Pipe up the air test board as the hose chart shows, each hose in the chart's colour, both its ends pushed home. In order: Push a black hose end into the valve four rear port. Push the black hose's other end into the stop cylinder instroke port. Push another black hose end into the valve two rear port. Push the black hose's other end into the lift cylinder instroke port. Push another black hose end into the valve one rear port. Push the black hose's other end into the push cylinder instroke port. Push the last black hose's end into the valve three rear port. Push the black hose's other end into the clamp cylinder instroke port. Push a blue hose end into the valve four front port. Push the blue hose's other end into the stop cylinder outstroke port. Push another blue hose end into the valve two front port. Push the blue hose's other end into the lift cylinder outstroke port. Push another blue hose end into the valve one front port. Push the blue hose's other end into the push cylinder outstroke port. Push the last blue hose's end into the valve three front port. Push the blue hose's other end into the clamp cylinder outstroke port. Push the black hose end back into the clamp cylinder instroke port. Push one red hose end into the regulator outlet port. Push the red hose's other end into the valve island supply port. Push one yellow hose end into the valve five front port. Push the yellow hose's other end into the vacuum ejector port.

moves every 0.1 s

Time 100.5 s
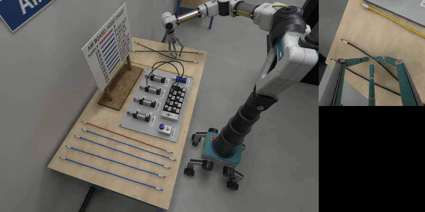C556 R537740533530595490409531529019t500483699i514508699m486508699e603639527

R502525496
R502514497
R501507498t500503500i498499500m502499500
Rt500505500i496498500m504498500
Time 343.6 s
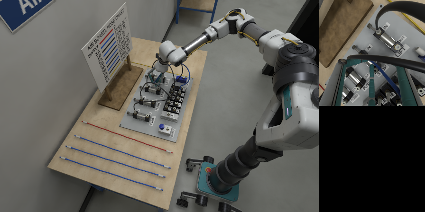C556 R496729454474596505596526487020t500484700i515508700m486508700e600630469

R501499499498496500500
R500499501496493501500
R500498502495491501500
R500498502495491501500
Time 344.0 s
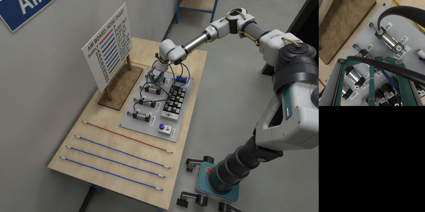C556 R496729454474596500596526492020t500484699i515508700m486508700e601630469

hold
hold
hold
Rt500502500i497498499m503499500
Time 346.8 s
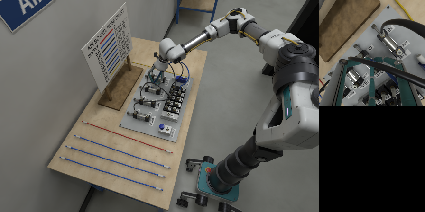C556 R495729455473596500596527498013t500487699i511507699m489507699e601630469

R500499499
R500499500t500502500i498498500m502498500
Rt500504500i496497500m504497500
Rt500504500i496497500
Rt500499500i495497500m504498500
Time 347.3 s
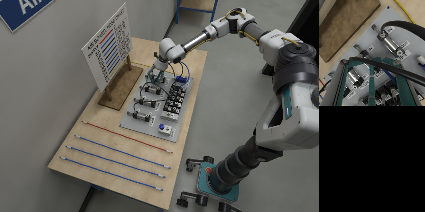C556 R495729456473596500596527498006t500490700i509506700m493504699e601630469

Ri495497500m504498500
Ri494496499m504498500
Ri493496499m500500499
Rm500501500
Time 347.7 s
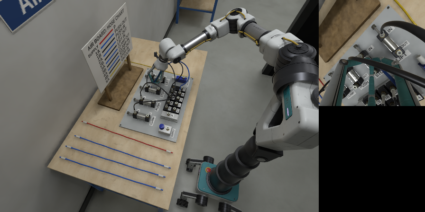C556 R495729456473596500596527498005t500488700i506503701m493503700e601630469

Ri493496499
Rt500504499i493496497m506497498
Rt500505498i493496496m507496497
hold
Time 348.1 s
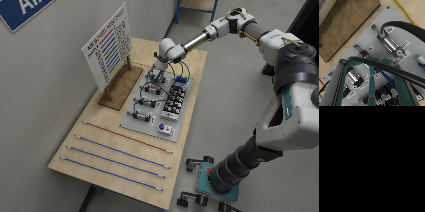C556 R495729456473596500596527498003t500488699i504503700m495504699e601630469

Rt500505499
Rm506496498
hold
hold
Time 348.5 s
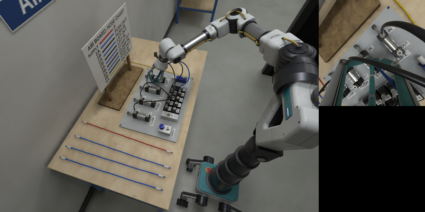C556 R495729456473596500596527498003t500488699i504503700m495504700e601630469

R502493498500500498500
R504487497500500496500t500505498i492495496m508495497
R506479494501500493500t500506498i491494496
R509474491501500491500m508494497
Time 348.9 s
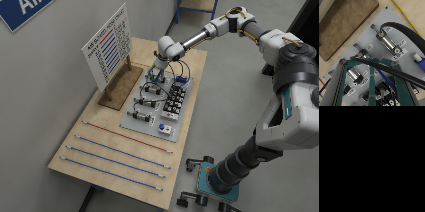C556 R496725455478598500598522498003t500489699i504503700m495504700e600628469

R512474486501499488500e486486498
R514478482500499486500
R515483481500499486500
R513487481500499487500
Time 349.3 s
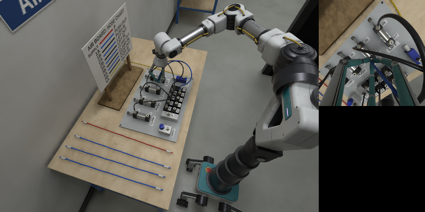C556 R502718450493600500600507499002t500488699i504503700m495504700e595624468

R511491485500500490500
R507494490500500493500
hold
hold
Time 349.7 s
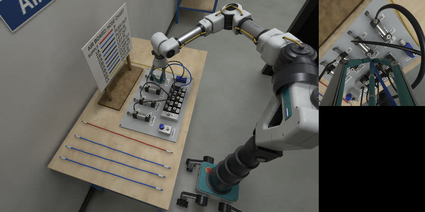C556 R504717447500600500600500499002t500488699i504503700m495504700e591623467

R501499498
hold
hold
hold
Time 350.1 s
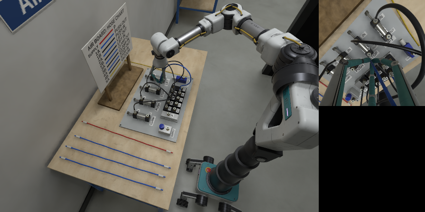C556 R504717446501600500600499499002t500488699i504503700m495504700e591623467

hold
hold
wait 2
R498505504
R495511508
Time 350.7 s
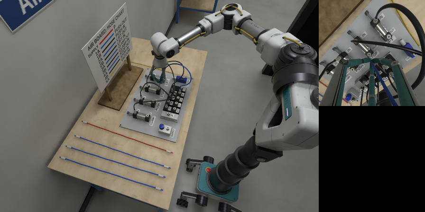C556 R504717447501600500600499499002t500488699i504503700m495504700e591623467

R495513507
R497510503
R500506499
R502504497
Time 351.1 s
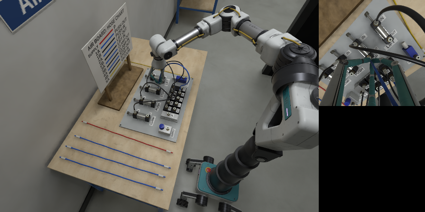C556 R503721449501600500600499499002t500488699i504503700m495504700e590625466

R502504497
R502504497
R501504497
Rt500507498i490494496m509494496
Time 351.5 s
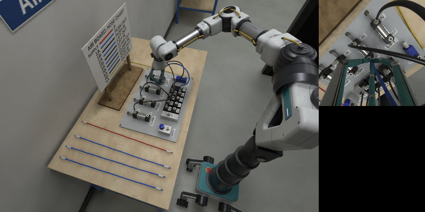C556 R503723448501600500600499499002t500489699i504503700m495504700e590626466

R499504496
R497504495
R496504494
R496504493
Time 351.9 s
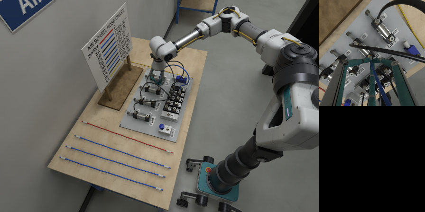C556 R502723447500600500600500499002t500489699i504503700m495504699e589626466

R497505494
R499505496
hold
hold
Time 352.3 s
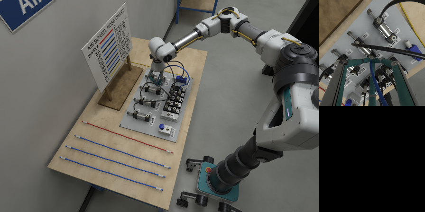C556 R501723446500600500600500499002t500489699i504503700m496505699e587627465

R501507499t500509497i487492494m511491495
R500509499t500518493i477486488m521485489
R501512499t500527488i466480480m532479481
R501515499m533479481
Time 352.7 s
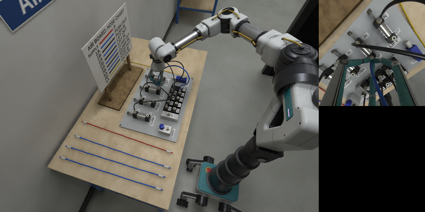C556 R501724446500600500600500499002t500490698i504503699m496505699e587627465

R501517499i466479480
R501519499
hold
hold
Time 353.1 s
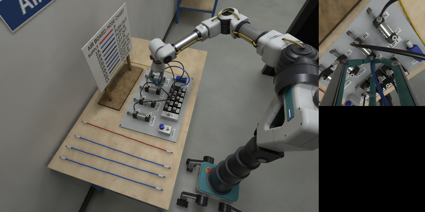C556 R501725446500600500600500499002t500491698i504504699m497506699e587628465

R500515500
hold
hold
R500510500t500522491i470481483m529480483
R500505499t500510496i486490492m513488492
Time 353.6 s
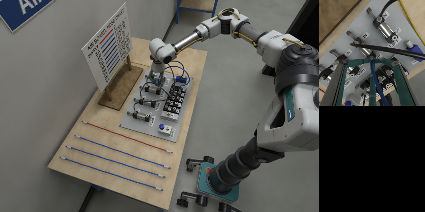C556 R501725446500600500600500499002t500491698i504504699m497506699e587628465

R500502499t500497500i504501499m495499499
R500500499t500492502i511504501m488503501
R501498499t500491503i513505502m487503502
R500493498m488503502e500493501
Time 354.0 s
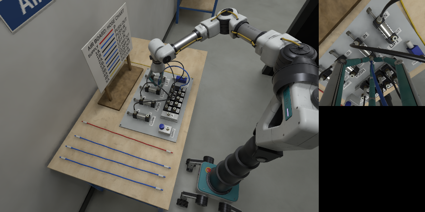C556 R501726447501600500600499499019t500483700i513508699m486508699e587628465

R499483498t500499500i502501501m497501501e500492501
R497473497m501500500e498487501
R493459496e499486501
R490447496m502499500e496482500
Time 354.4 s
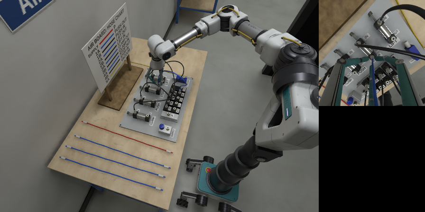C556 R500718446501600500600499499023t500482700i515509700m484509700e587624465

R488434495e494478499
R489428496t500498500i502501500m498501500
R491424496t500494500i505503500m495503500
R495424497m495503500e496471498
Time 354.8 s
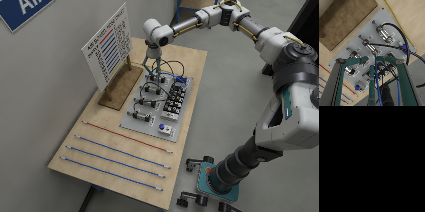C556 R496695446500600500600500499028t500479700i517510700m482510700e585616465

R499431498e497471498
R501441498
R502459498
R502474498
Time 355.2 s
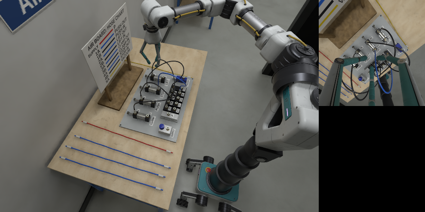C556 R495675445500600500600500499034t500476700i520512700m479512700e585607465

R501487499
hold
hold
R501499498
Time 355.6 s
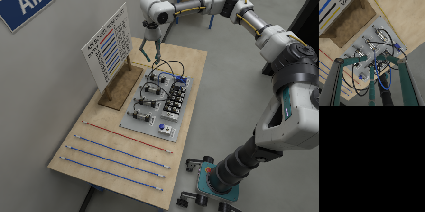C556 R495672445501600500600499499034t500476700i520512700m479512700e585606464

hold
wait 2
B500501500
B500510500
B500525500
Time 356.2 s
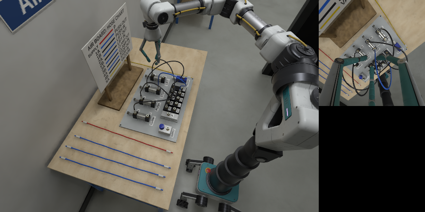C556 R495672445500600499600500499034t500476700i520512700m479512700e584606463

B500539500
B499546500
B499542500
B500528500
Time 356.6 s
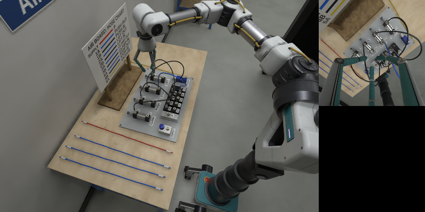C556 R489671423501600501600499500034t500476700i520512700m479512700e578605446

hold
hold
hold
hold
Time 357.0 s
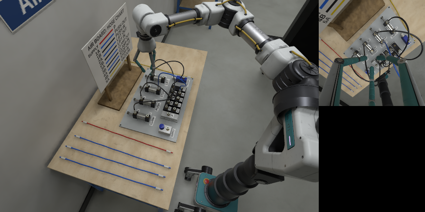C556 R490672426501600500600499499034t500476700i520512700m479512700e580606445

hold
hold
hold
hold
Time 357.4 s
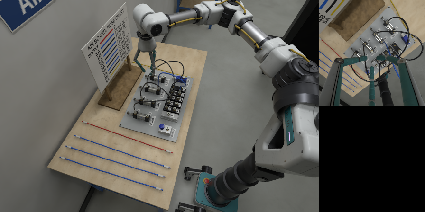C556 R489672425501600500600499499034t500476700i520512700m479512700e578606444

hold
hold
hold
R499499490500508500500t500504500i495497500m504498500 B500500500
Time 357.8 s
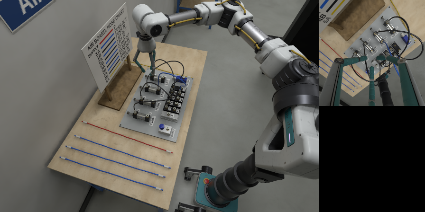C556 R489672425501600500600499499034t500476700i520511700m480512700e578606444

R496500478500517500500t500505500m505497500
R493500463500528500500t500505500i495497500m505497500
R491501453500536500500t500504499i495497498m505497498
R489502446500543500500t500512496i485491494m514492494e477496487
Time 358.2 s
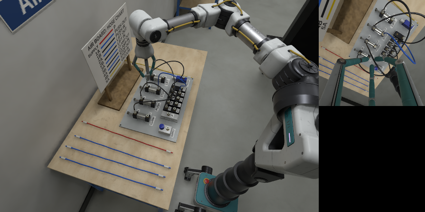C556 R487672415501600500596499472020t500483699i514508700m486508699e574606442

R488503442500547500500t500501500i500501500m500500501
R488502440500549500500i505503502m496502502
R488502439500549500500
R488502440500550500500
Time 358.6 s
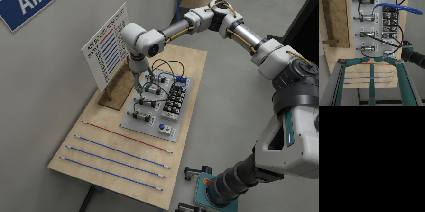C556 R482674393501600500561499421019t500484699i513508699m486508699e564604436

R488503439500550501500e470498477
R488503440500550501500e469495474
R488503440500549501500e469495472
R488502440500549500500e470495470
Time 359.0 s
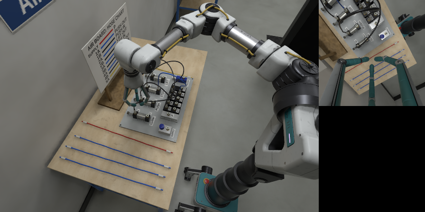C556 R477675373500600500507500400019t500484699i514508699m486508699e553603427

R488502439500550500500
R488502440500550500500
R488503440500550501500
R488503440500550501500e473499463
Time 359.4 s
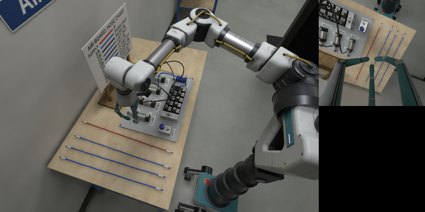C556 R473676353500600500451500413019t500484699i514508699m486508699e543602415

R488504440500549501500e474497460
R488506441500548500500e475497457
R489511443500547499500
R490521448500544496500
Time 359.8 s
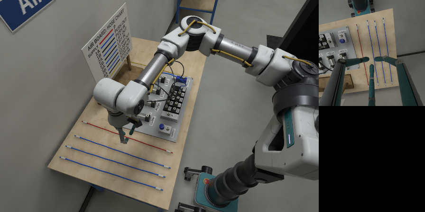C556 R468679333501600501412502453019t500484699i514508699m486508699e533601399

R491534453501540493500
R491547458501535490500
R492557462501532488500
R493562465500530487500e484541444
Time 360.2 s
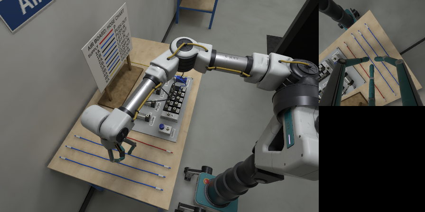C556 R466695319514599499401514493019t500484699i514508699m486508699e526610382

R495562468500528487500
R496556472500525489500
R497547476500521492500
R498533483499515496500
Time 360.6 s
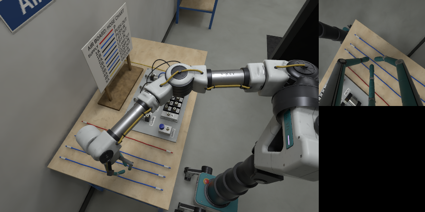C556 R465713310526596493406527519019t500484699i514508699m486508699e523624364

R499520489499509498500
hold
hold
hold
hold
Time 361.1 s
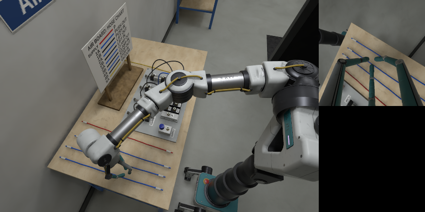C556 R464718308527596490408529526019t500484699i514508699m486508699e523628360

hold
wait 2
R503510497
R504523495500499501500
R506539493500499502500e504520490
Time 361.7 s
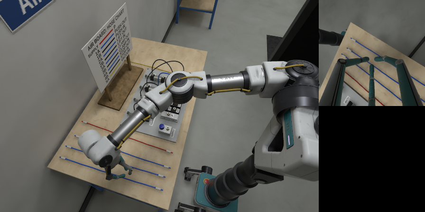C556 R465721307527596490408529526019t500484699i514508699m486508699e523629359

R507548492500498504500e505524492
R507550492499499504500e506526492
R507547493499499505500e505526495
R504537495
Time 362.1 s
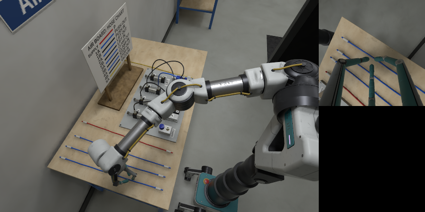C556 R467737305523597490406525524019t500484699i514508699m486508699e525638357

R503527497499499504500
R502515498
R502508499t500502500i498499500m502499500
Rt500504500i496498500m504498500
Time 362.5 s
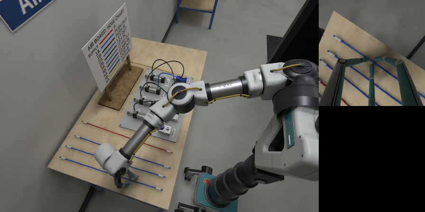C556 R467745304521597489405523523019t500484699i514508699m486508699e526642357

Rt500504500i496498500
Rt500504500i496498500m503498500
Rt500505500i496498500m503498500
Rt500505500i496498500m503498500
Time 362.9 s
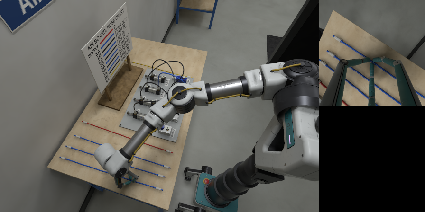C556 R467745304520597489405522523008t500488700i508505699m491505699e526642357

Rt500506499i496498500m504498500
Rt500501499i496497500m504498500
Ri496497500m504498500
Ri495497500m505497500
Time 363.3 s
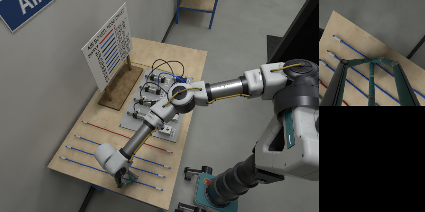C556 R467745304520597489405522523004t500489700i505502700m493503700e526642357

Ri494497500m506498500
Ri494497499m507497499
R504500498i497499498m504499498
R513501495501500499500t500504499i491496496m509496496
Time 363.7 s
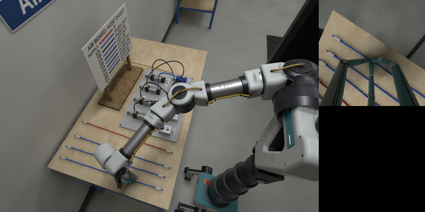C556 R467745304520597489405522523002t500489699i505501701m493502701e526642357

R525501492t500507497i487494494m513494494
R542500488501500498500t500506498m513495495e500496527
R555500484501500497500e501496530
R565500481501500496500e502496529
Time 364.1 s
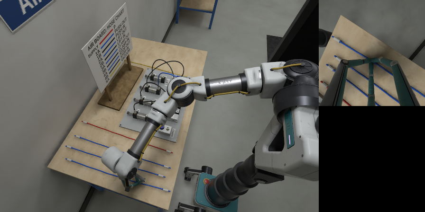C556 R475745302521597490406523524000t500492698i505500700m493501700e526640365

R570500480501500495500e502497523
R572500480501501495500
R570500480501501495500
R563500482500500495500
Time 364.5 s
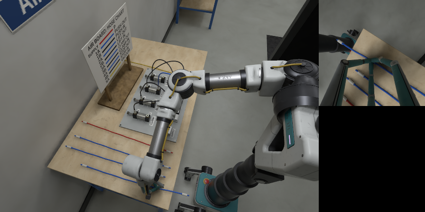C556 R498745295525596491407527525000t500492698i505500700m493501700e527639373

R554500484500500496500e501503504
R538500488500500497500
R524500492i487495495
Rt500502500i491498497m509498497
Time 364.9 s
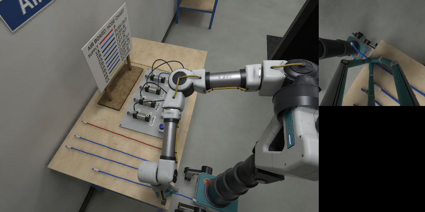C556 R516745290529595492408530525000t500492698i505500700m493501700e527640375

Rt500498500i500502498m501502498
Rt500496501i505506499m497505499
Rt500496501i506506500m496505500
Ri506506501m496504501
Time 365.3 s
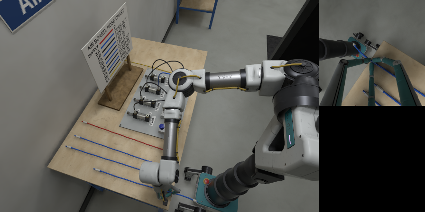C556 R517745290530595491408531525008t500488699i509505699m491505699e527640375

R500499499t500498500i505503500m495504500
R499496499t500493500i509506500m490507500
R498493500i509506500m490507500
R497491500i505503501
